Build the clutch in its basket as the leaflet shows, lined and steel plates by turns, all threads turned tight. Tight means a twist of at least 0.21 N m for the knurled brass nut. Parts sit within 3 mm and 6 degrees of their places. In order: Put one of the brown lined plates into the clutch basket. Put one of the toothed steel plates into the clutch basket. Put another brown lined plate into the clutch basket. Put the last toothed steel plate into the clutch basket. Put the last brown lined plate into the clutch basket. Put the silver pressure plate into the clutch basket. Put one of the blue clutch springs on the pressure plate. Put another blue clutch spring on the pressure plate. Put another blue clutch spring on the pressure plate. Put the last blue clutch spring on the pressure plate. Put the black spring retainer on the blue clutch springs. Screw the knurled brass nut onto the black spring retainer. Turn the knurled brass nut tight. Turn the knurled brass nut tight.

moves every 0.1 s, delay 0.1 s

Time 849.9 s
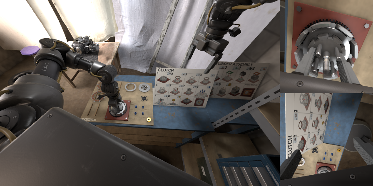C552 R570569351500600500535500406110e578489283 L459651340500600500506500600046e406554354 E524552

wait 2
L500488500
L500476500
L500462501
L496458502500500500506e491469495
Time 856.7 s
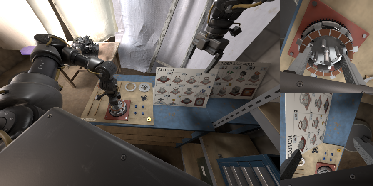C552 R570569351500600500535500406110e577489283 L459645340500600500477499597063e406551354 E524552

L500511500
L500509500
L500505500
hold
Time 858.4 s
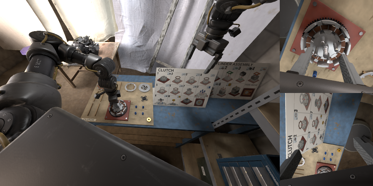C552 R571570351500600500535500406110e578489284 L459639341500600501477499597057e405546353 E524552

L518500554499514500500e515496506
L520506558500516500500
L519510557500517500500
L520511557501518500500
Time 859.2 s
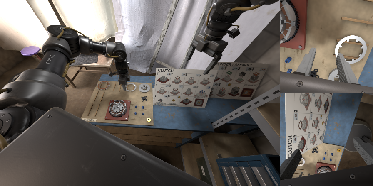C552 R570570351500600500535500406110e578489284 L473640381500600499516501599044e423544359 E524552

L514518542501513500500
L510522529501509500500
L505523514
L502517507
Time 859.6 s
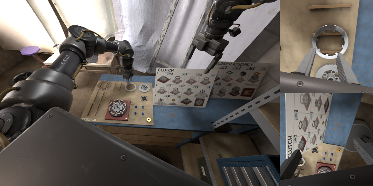C552 R570569351500600500535500406110e578489283 L478645397500600499533501594044e438547361 E524552

L500509502
L500504500
hold
L500500499
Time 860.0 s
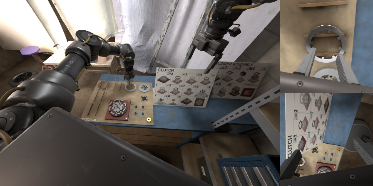C552 R571569351500600500535500406110e578489283 L479650399500600500535500594044e441550361 E524552

hold
L499504500
L499512500
L499520500500499500500
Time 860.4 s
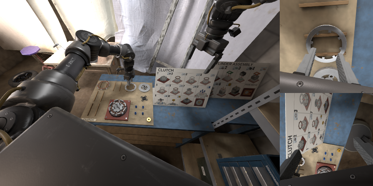C552 R570569351500600500535500406110e578489284 L479650399500600500535500594044e441550361 E524552

L500525499
L500525500
L500521500
L499513500
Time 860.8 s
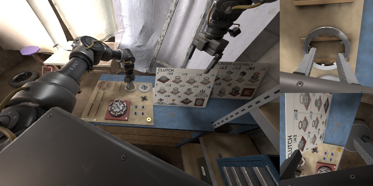C552 R570569351500600500535500406110e578489283 L479659399500600500534500594044e443557361 E524552

hold
L500501499500500500511
hold
L500500500
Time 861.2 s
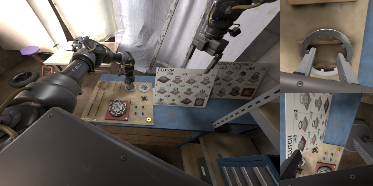C552 R570569351500600500535500406110e578489284 L479662399500600500534500594044e444559360 E524552

hold
hold
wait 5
L500491500
L500481500
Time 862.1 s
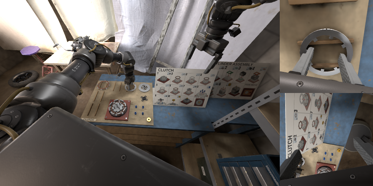C552 R570569351500600500535500406110e578489284 L479662399500600500534500594052e444559360 E524552

L500467500
L499459497
L497452491500498500500
L494451482500496500500
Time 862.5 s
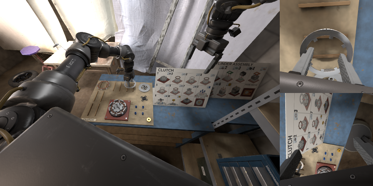C552 R570569351500600500535500406110e578489283 L478650398500600500534500594052e440552361 E524552

L489458469500494500500
L485471458500493500500e461477493
L482484449499493500500
L482493445499492500500
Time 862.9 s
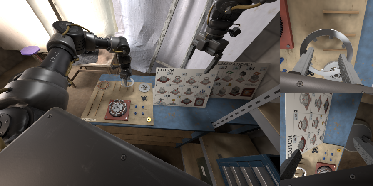C552 R570569351500600500535500406110e578489284 L474635386500600501526499596052e428541359 E524552

L481499444499492500500
L482501444499492500500
L481501444499492500500e473501491
L482501444499492500500e478500492
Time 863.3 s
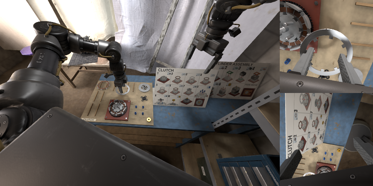C552 R571569351500600500535500406110e578489283 L467634365500600501516499599052e414540356 E524552

L482501445500493500500
L483503448499494500500
L486510460
L491517473
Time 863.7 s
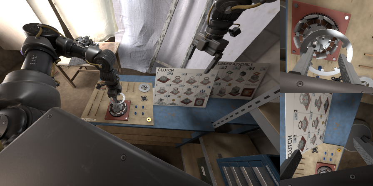C552 R570569351500600500535500406110e578489284 L460635345500600501507499600052e406541353 E524552

L496518487
L499514495
L500508499
hold
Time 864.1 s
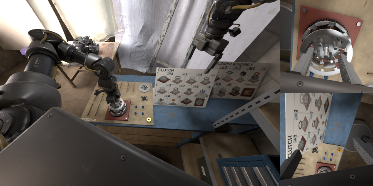C552 R570569351500600500535500406110e578489283 L459641340500600500507500600052e405546353 E524552

hold
hold
hold
L501505500
L501511500
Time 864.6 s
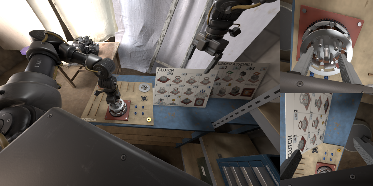C552 R571569351500600500535500406110e578489284 L459642340500600500507500600052e405547353 E524552

L500517500
L500519500
L500517500
L500514500501499500500e505507501
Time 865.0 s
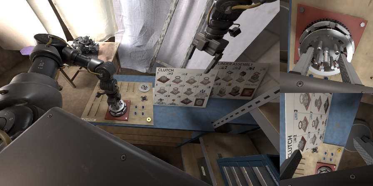C552 R570569351500600500535500406110e578489283 L459647340500600500507500600052e406551353 E524552

L500508500
hold
hold
L500500499
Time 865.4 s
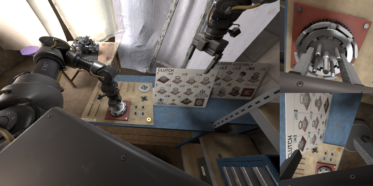C552 R570570351500600500535500406110e578489284 L459651340500600500506500600052e407553354 E524552

L500500499500500500494
hold
hold
hold
hold
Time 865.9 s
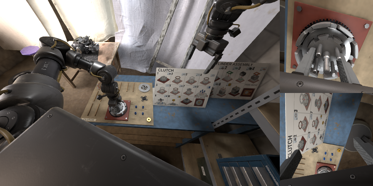C552 R570569351500600500535500406110e578489284 L459651340500600500506500600046e407553354 E524552

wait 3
L500487500
L500474501
L499459503
L494454507500500501507
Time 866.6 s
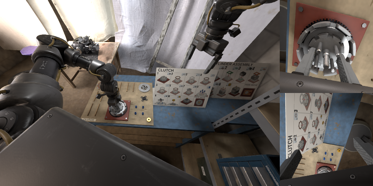C552 R570570351500600500535500406110e578489283 L459647340500600500506500600046e407550353 E524552

L484466523
L473486539
L465502550499500500500e468501482
L463507553e474502485
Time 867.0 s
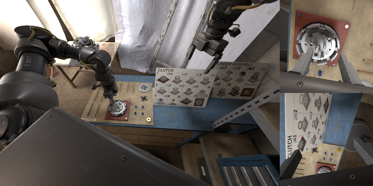C552 R570569351500600500535500406110e577489284 L453634348500600501506499600053e398542350 E524552

L463508553e480503488
L465507552e487503492
L465508552e493504496
L465507553e499503500
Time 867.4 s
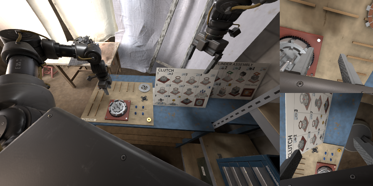C552 R571569351500600500535500406110e578489283 L440637368500600499506501600053e390543344 E524552

L464508553e505503504
L464508552501501500500e510504507
L465509551e518506511
L468511549e523508514
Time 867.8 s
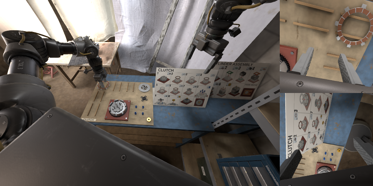C552 R571569351500600500535500406110e578489283 L426640388500600499507501600053e392544345 E524552

L475516540
L482521530
L489522516e514520508
L495517507e507517503
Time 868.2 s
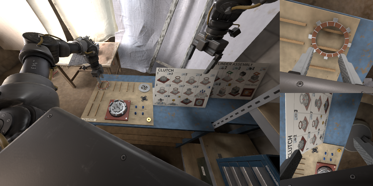C552 R570570351500600500535500406110e578489283 L415645404501600499507500600053e400549351 E524552

L499510501
hold
hold
hold
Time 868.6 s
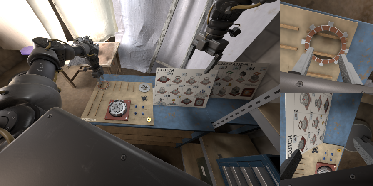C552 R571569351500600500535500406110e578489283 L414650406500600500507500600053e402553352 E524552

hold
hold
L500507500
L500516499
L501524498
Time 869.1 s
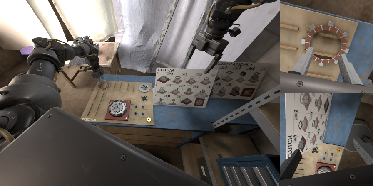C552 R571569351500600500535500406110e578489284 L414651406500600500507500600053e402553352 E524552

L500526499
L500523500
L500517500
L500509499
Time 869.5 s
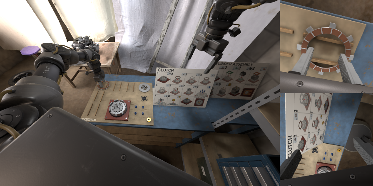C552 R570569351500600500535500406110e578489283 L414660405500600500507500600053e405559352 E524552

L500503499500500500513
hold
hold
L500500500
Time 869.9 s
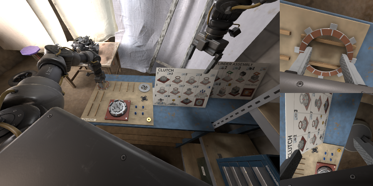C552 R571569351500600500535500406110e578489284 L414662405500600500507500600062e405561353 E524552

hold
hold
L500490500
L500479500
L500464499
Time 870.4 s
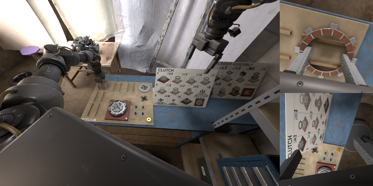C552 R571569351500600500535500406110e578489283 L414661405500600500507500600063e405561352 E524552

L502456497
L507450491
L513450482e478467489
L521460469
